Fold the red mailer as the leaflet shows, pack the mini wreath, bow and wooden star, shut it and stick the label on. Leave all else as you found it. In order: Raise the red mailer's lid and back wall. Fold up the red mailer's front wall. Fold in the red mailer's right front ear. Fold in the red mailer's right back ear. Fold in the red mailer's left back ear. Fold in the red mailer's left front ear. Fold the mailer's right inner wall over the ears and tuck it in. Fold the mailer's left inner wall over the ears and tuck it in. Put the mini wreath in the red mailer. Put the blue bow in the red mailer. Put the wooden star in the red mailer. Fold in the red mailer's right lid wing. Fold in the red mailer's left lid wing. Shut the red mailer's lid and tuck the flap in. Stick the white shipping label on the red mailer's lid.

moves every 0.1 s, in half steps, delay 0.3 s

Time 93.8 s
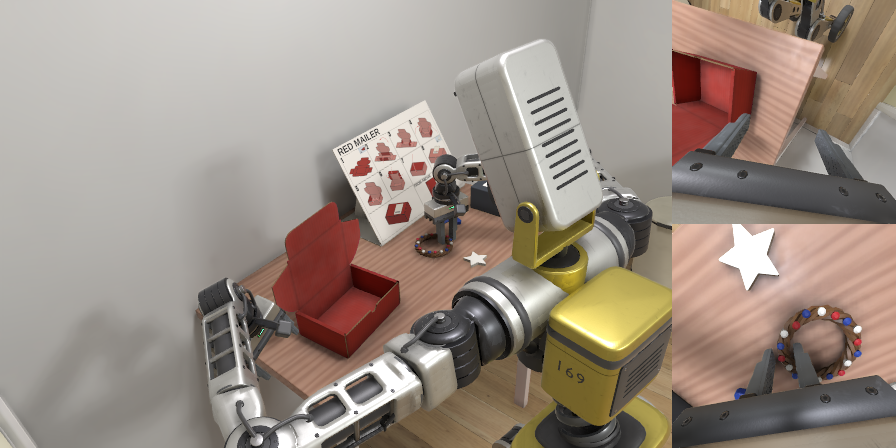C532 R557714547500600500411500455026e624653523 L456688430525592531443540428089e465647345

R500500500500500500497
hold
hold
R500500500500502500497
hold
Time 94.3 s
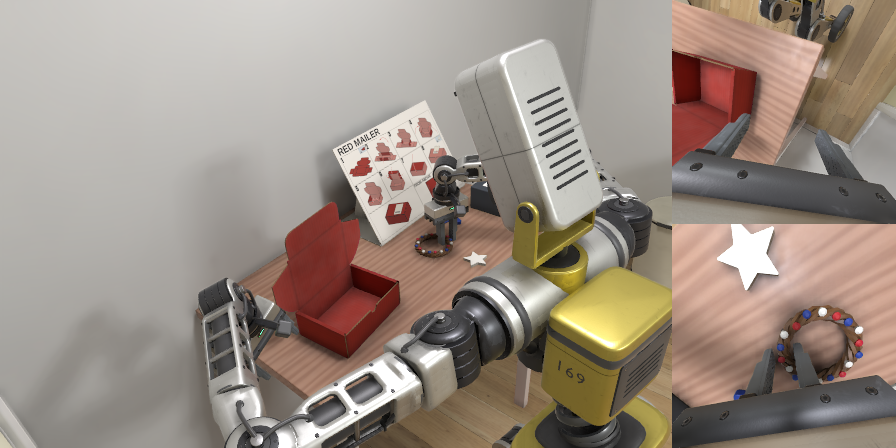C532 R557715547500600500411500455026e624653523 L456688430525592531443540428089e465647345

R500500500500500500497
hold
hold
R500494500
R500466500
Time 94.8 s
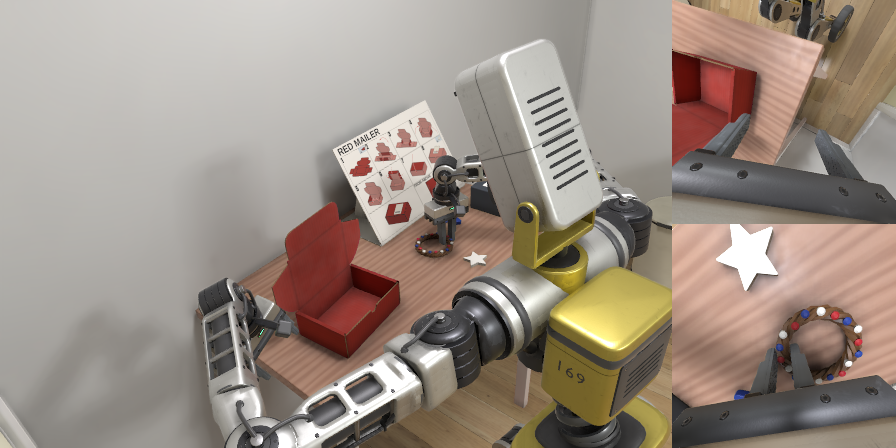C532 R557715547500600500410500456019e624653523 L456688430525592531443540428089e465647345

R497432497
R482406481e492456500
R464402462e475452501
R443424438
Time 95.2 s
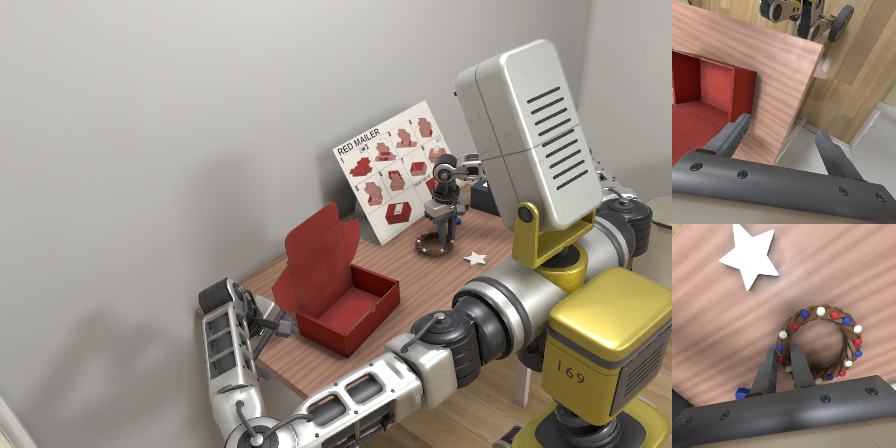C532 R557712547500600500410500456019e625652523 L456688430525592531443540428089e465647345

R426454417
R416474408
R413484405
R413490405
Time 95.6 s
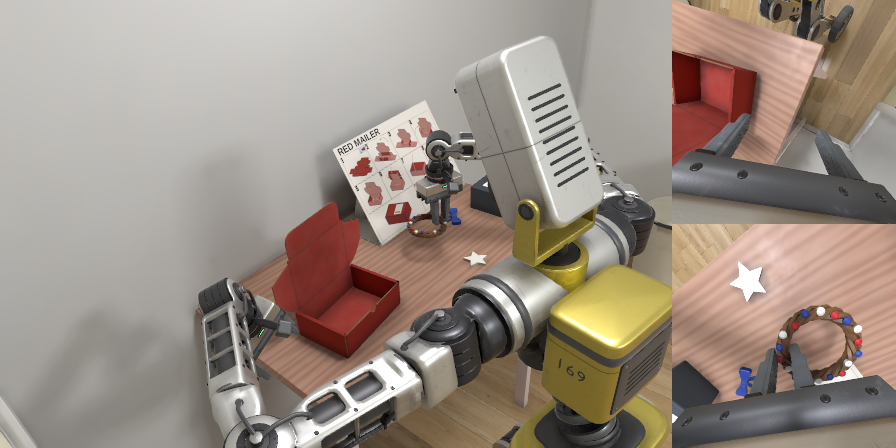C532 R552695541500600500410500456019e620643523 L456688430525592531443540428089e465646345

R413494405
R413498405
R412500407
R412502407e408492455
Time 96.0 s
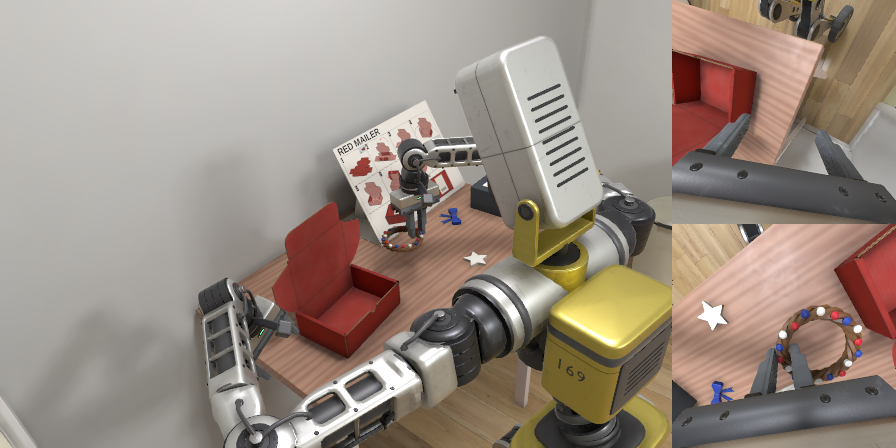C532 R531689519501600500410500456019e603641521 L456688430525592531443540428089e465646345

R412504407e411492447
R410506408
R413508411
R433514428
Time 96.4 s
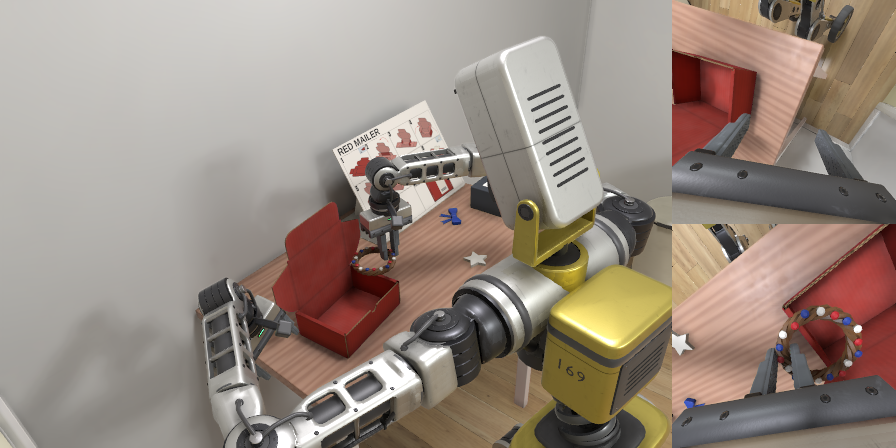C532 R513689499501600500410500456019e583640514 L456688430525592531443540428089e465646345

R454518453
R476512479
R493504493
hold
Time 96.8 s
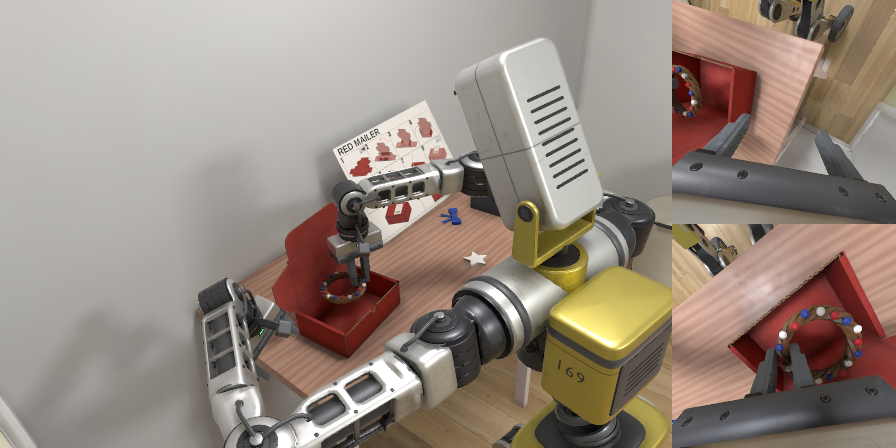C532 R495691480501600500410501456019e564640499 L455688430525592531443540428089e465647345

hold
hold
R500500500
R500520500
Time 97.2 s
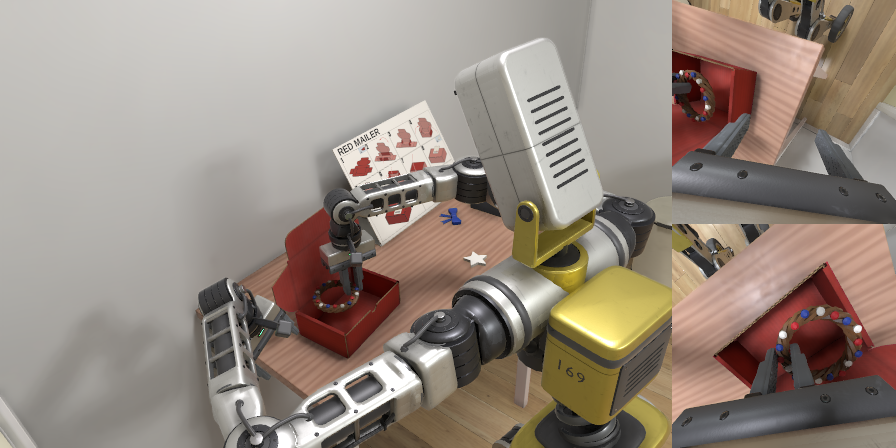C532 R492693477500600500410500456019e561641496 L456688430525592531443540428089e465647345

R501552501
R503574503
R503578503
R501566501
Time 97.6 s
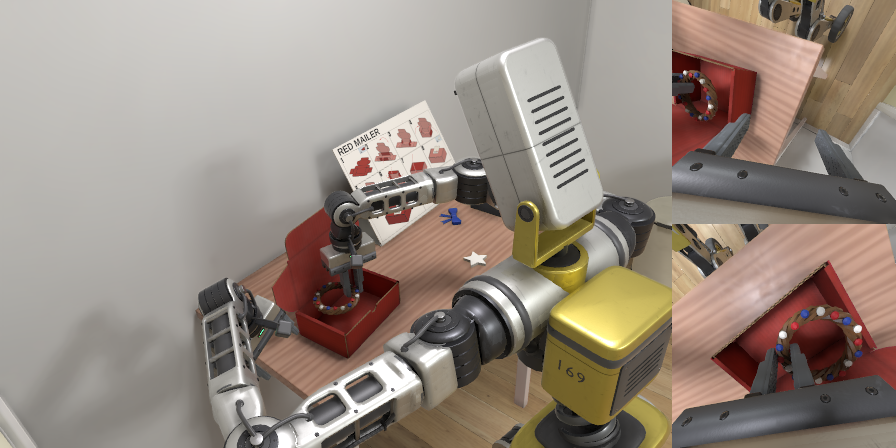C532 R492696477500600500410500456019e562641496 L456688430525592531443540428089e465647345

R500548500
R499530499
R500516497
R500508500
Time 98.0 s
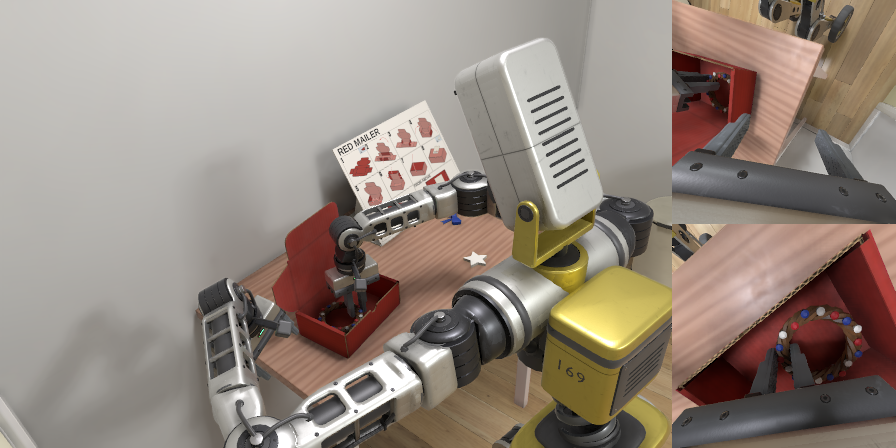C532 R493711478500600500410500456019e562649497 L456688430525592531443540428089e465647345

hold
hold
R500500500500500500515
hold
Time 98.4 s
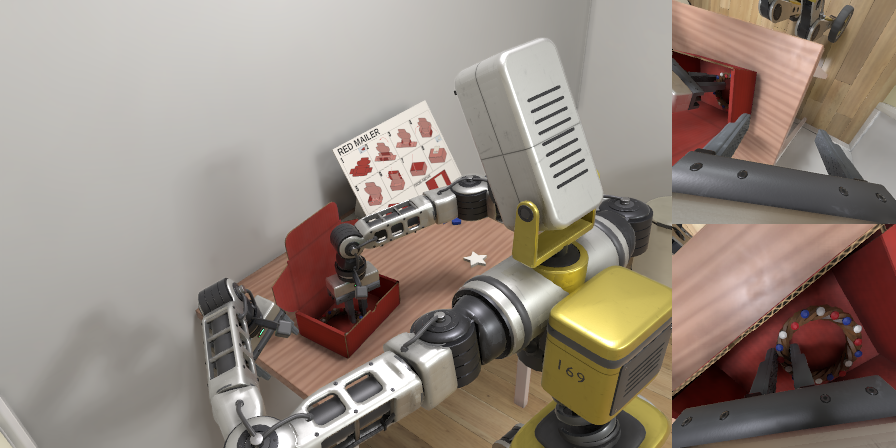C532 R492714477500600500410500456019e562652496 L456688430525592531443540428089e465647345

hold
hold
R500492500
R500450500
R503406503
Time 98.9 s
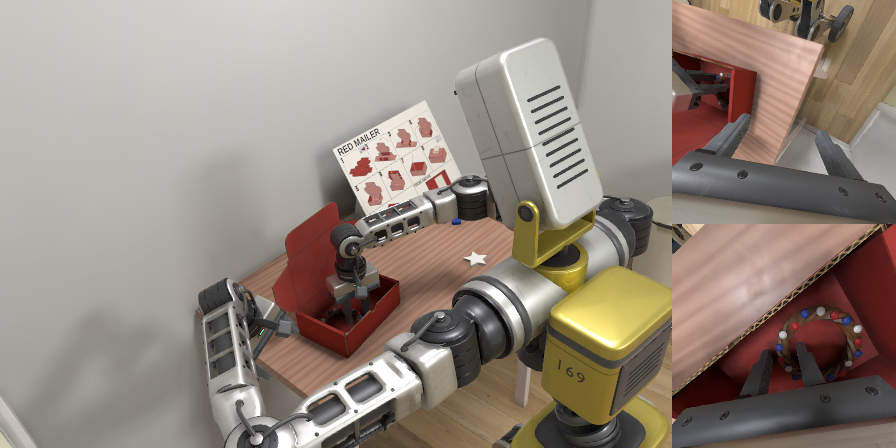C532 R492714477500600500410500456034e562652496 L456688430525592531443540428089e465647345

R518392516500504500500
R536404535500508500503
R557436559500510500500
R573468577500512500500
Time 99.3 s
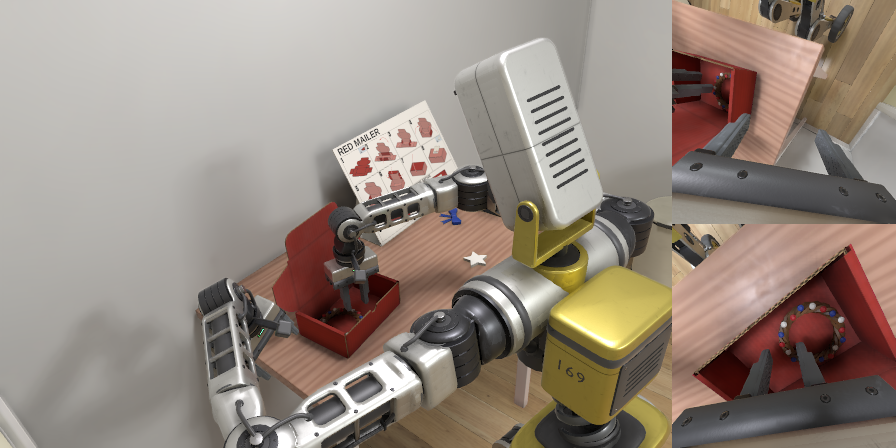C532 R493704478500600500410500456034e562646497 L456688430525592531443540428089e465647345

R580490588499514499500
R577498591499514499500
R574502591500514500500
R573504593500514500500
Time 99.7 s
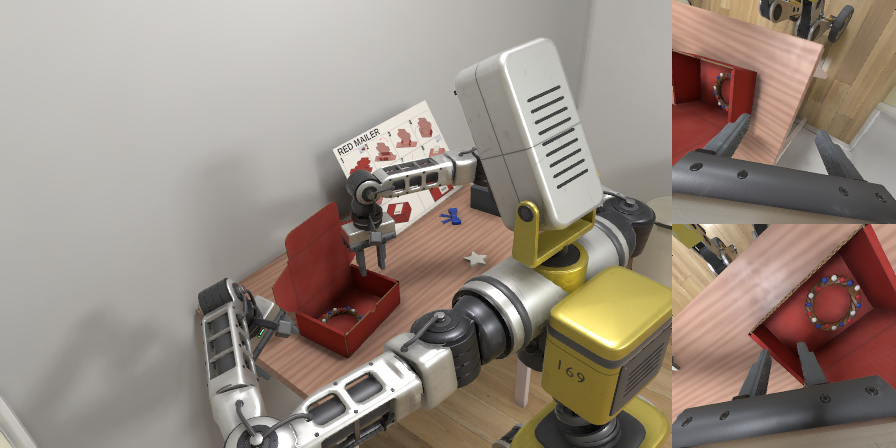C532 R506689492499600500407499464037e574639508 L456688430525591531443540428089e465647345

R573506595501514499500
R570506595501512499500
R569506597500512500500
R569506597499512499500
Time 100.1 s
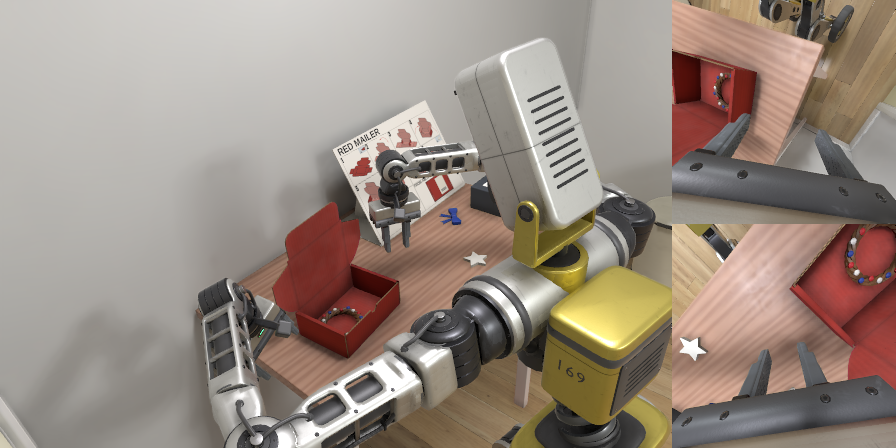C532 R522689512499600499404499474037e592640518 L456688430525591531443540428089e465647345

R569506597500512500500
R566506597501512499500
R567506598501512499500
R569506597500512500500
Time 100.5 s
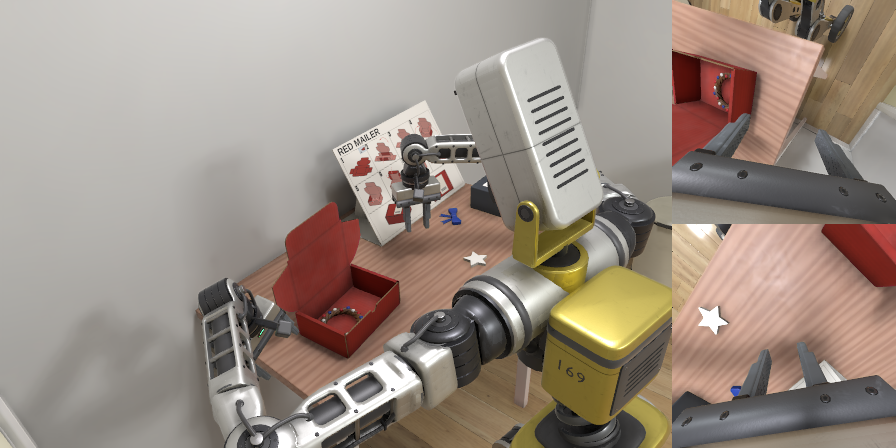C532 R537691533500600499402499482037e607641522 L456688430525592531443540428089e465647345

R569508597500512500500
R566510597500512500500
R564514596501512499500
R563520589503512500500
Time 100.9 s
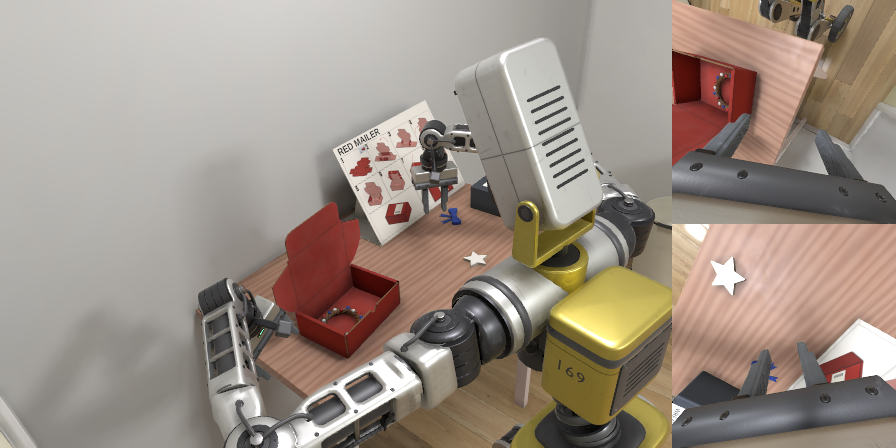C532 R552692554499600499400499491037e616643523 L456688430525592531443540428089e465647345

R544532564503508500500
R525540536500504500500
R506530514
hold
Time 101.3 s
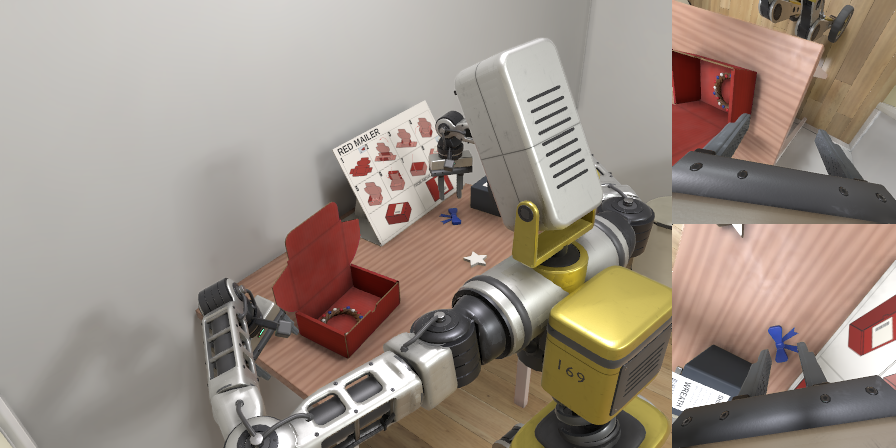C532 R566696573499600500400499500037e618644523 L456688430525592531443540428089e465647345

hold
hold
R501528501501500499500
R503558503503502500500
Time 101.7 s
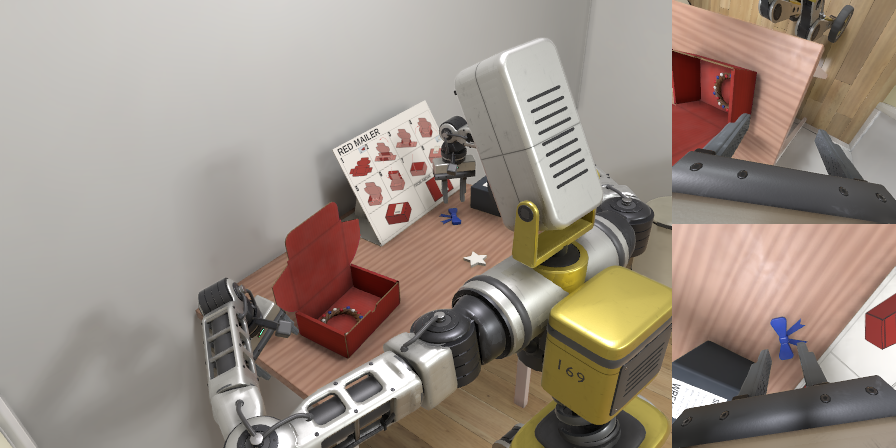C532 R567701576499600499400499501037e616647523 L456688430525592531443540428089e465647345

R501564501
R500550500501500499494
R499532499
R500520500500500500500
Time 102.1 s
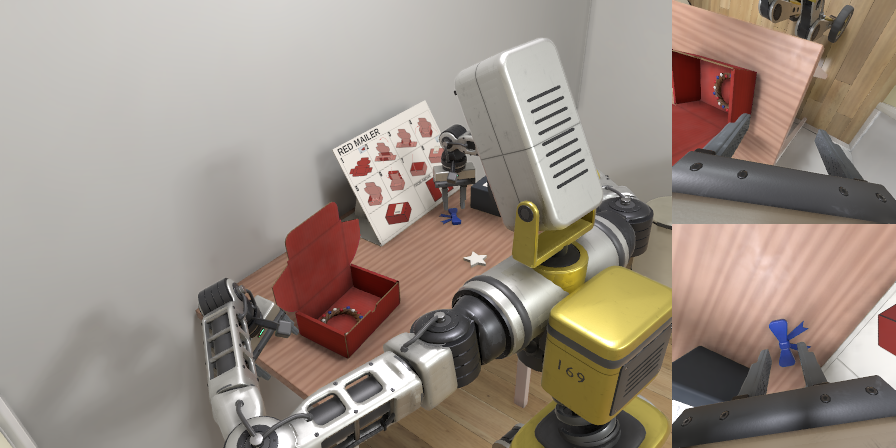C532 R568709576500600500400500502037e616650523 L456688430525592531443540428089e465647345

hold
hold
hold
R500504500500500500497
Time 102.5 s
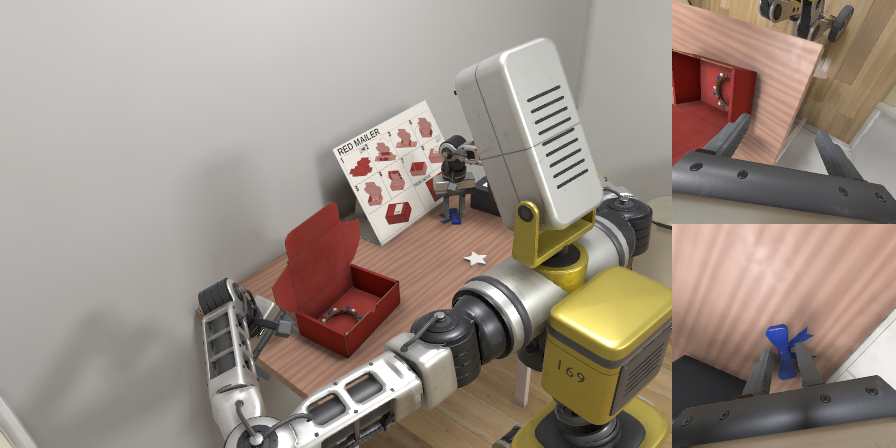C532 R568714576500600501400500502031e616653523 L456688430525592531443540428089e465647345

R500504500500500500496
R500502500499500499497
hold
R501504499500500500497
hold
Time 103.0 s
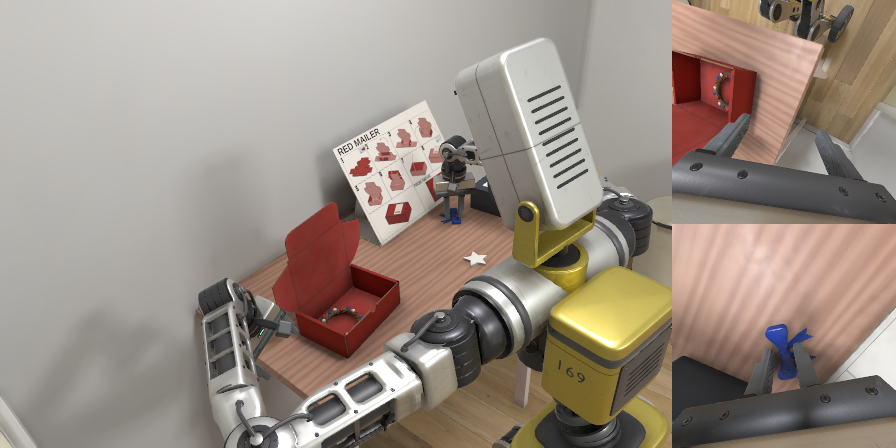C532 R567714576500600501400500502027e616653523 L456688430525592531443540428089e465647345

R501504501500500500497
L499500501
R501504499499500499497
R501504499
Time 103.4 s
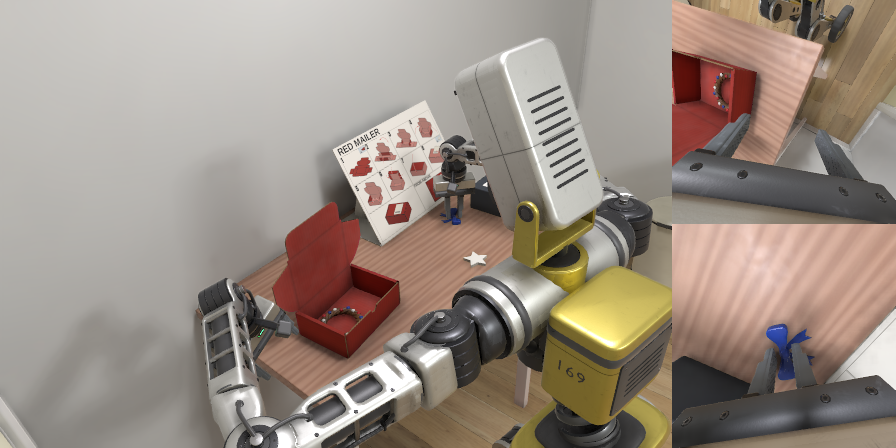C532 R567714576500600501400500502022e616653523 L456688430525592531443540428089e465647345

R500504500500500500497
hold
R503504500500500500497
hold
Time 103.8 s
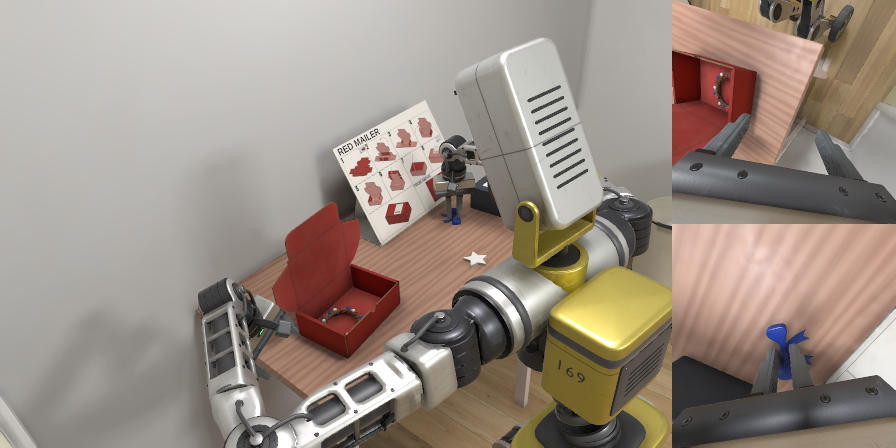C532 R567714576500600500400500502017e616653523 L455688430525592531443540428089e465647345

R501504501499500499497
hold
R499506499500500500497
hold
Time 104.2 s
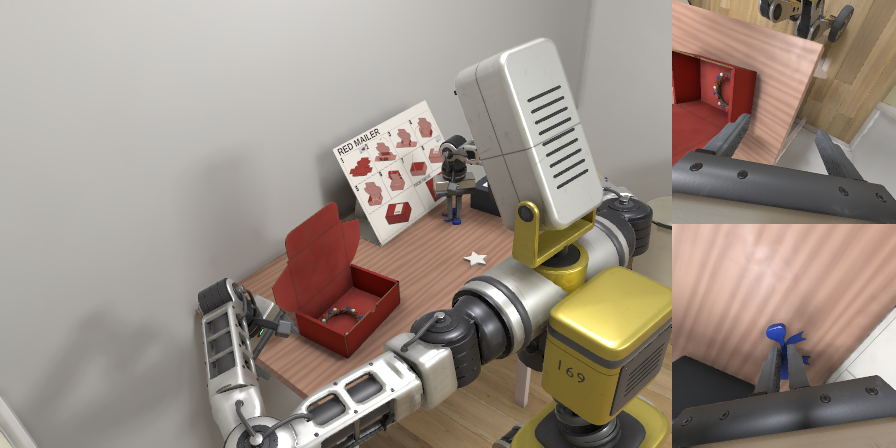C532 R568714576500600501400500502011e616653523 L455688430525592531443540428089e465647345

hold
hold
hold
hold
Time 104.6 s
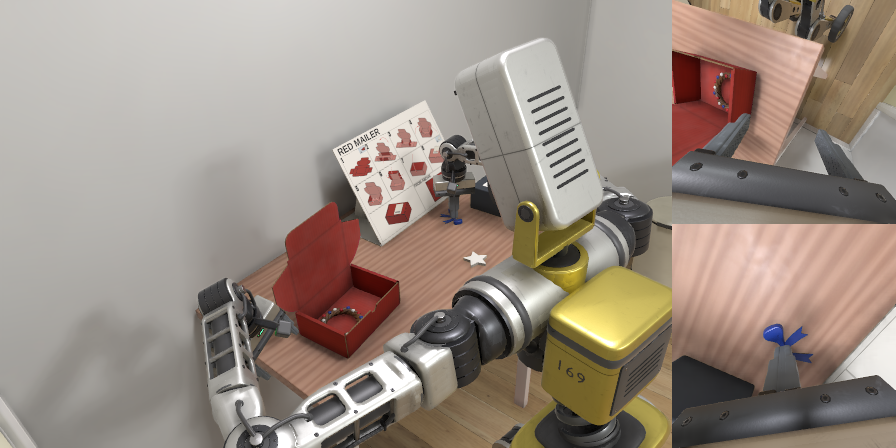C532 R567714576500600501400500502000e616653523 L455688430525592531443540428089e465647345

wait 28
R501488499
R501454499
R492422488500502500500
R477406466500506500500
R460418440500512500500e511458499
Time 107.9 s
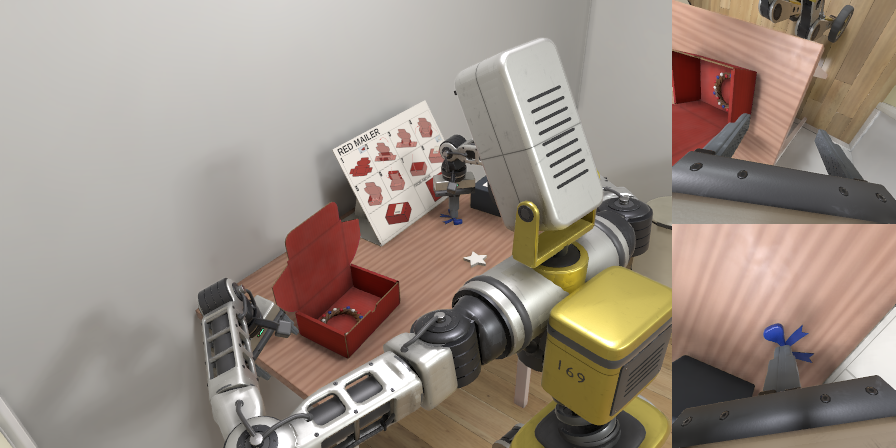C532 R568713576500600501400500502000e616652523 L455688430525592531443540428089e465647345

R446444416500516503500e514470499
R435466401500518503500e507484498
R432480396500520503500e493488499
R429488393500520503500
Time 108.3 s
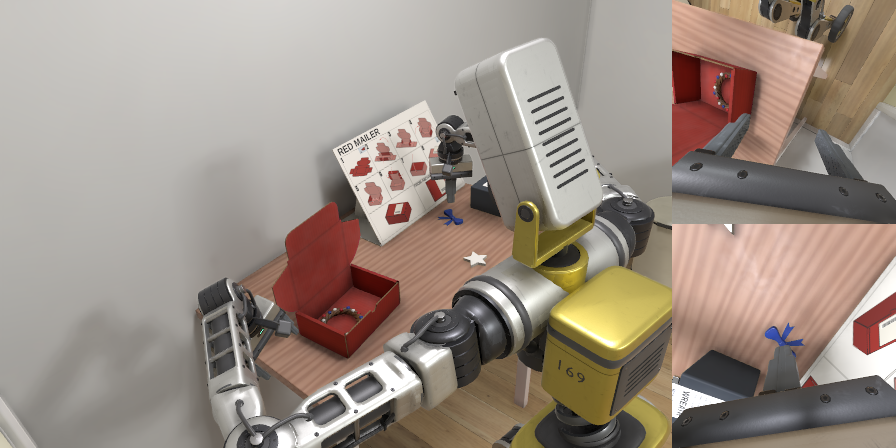C532 R563696569500600501400500506000e619644523 L455688430525592531443540428089e465647345

R429490393500522503500
R429492396499522504500
R428494398499520504500
R425496398500518503500
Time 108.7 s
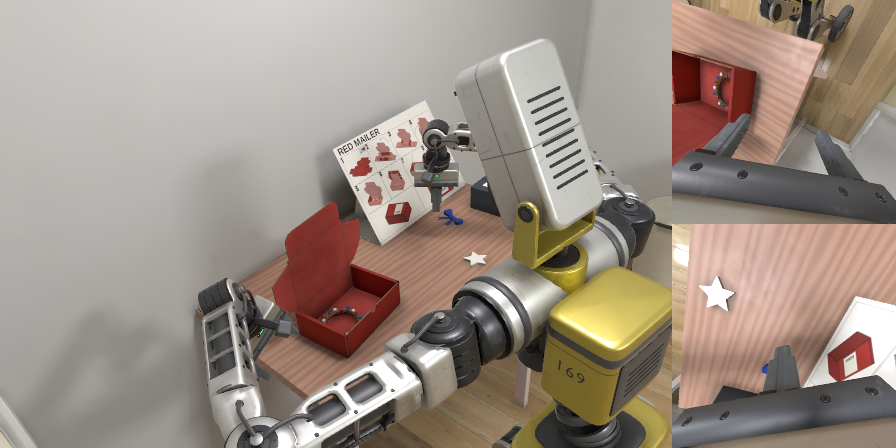C532 R549691548498600502402498520000e618641523 L455689430525592531443540428089e465647345

R424496399502518504500
R421498402502520504500
R420498404500518503500
R416500405500518503500
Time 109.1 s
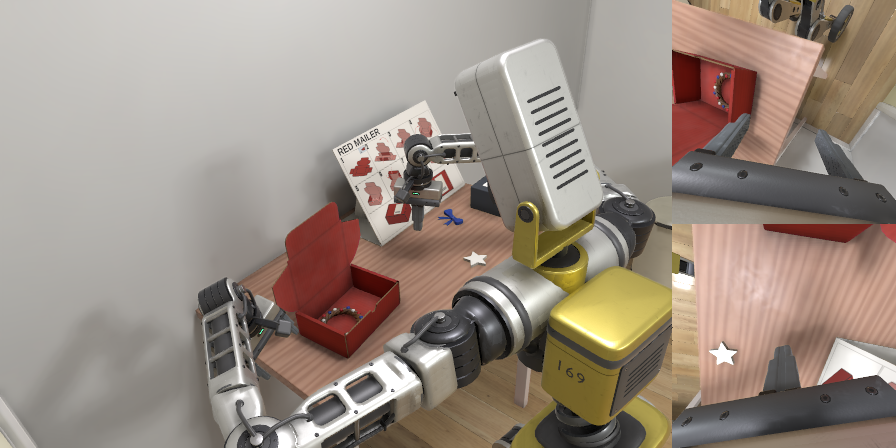C532 R533689525496600503406495534000e607640522 L455688430525592531443540428089e465647345

R414502407500516503500
R413502411500516503500
R411504414500514503500
R408506414502514504500
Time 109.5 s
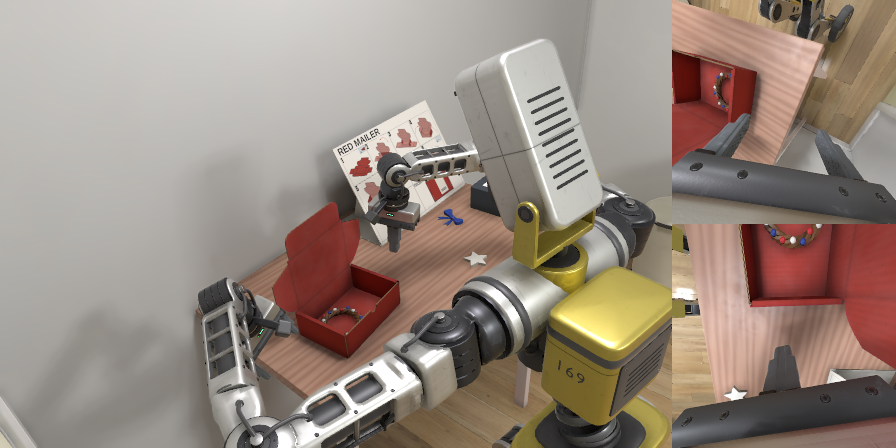C532 R516689504495600505412493547000e589639517 L455688430525592531443540428089e465647345

R408508414502514504500
R420510425500512503500
R440516444500508503500
R464516468500506503500
